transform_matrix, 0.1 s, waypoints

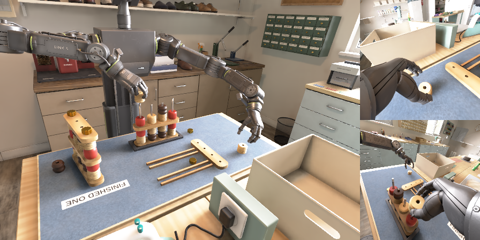R 430 -74 246, -22 39 -90, 86 50 1, 31, tips 13 16 104, 20 59 105, 6 60 105, -9 36 47, -18 35 43. L 667 295 87, -6 -50 -87, -99 12 0, 57, tips 13 -4 105, 20 -74 106, 5 -74 105, -8 -34 55, -17 -33 50. Base. Camera 1161 -347 526, -75 48 -45, 51 86 5
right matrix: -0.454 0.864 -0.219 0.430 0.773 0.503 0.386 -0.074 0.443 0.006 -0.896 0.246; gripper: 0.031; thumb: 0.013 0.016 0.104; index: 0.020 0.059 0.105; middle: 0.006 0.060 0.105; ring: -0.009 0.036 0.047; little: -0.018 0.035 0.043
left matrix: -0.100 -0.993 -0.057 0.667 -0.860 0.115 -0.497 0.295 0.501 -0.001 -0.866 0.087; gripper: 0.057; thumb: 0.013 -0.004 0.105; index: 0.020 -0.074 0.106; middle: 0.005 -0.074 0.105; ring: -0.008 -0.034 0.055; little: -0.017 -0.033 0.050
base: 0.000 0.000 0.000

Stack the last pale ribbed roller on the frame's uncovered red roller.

right matrix: -0.443 0.869 -0.223 0.430 0.774 0.496 0.393 -0.073 0.452 0.001 -0.892 0.245; gripper: 0.016; thumb: 0.014 0.039 0.098; index: 0.018 0.048 0.102; middle: 0.005 0.049 0.101; ring: -0.009 0.036 0.046; little: -0.018 0.034 0.043
left matrix: -0.098 -0.994 -0.052 0.673 -0.864 0.111 -0.491 0.300 0.494 -0.003 -0.870 0.079; gripper: 0.058; index: 0.021 -0.074 0.106; middle: 0.005 -0.075 0.106
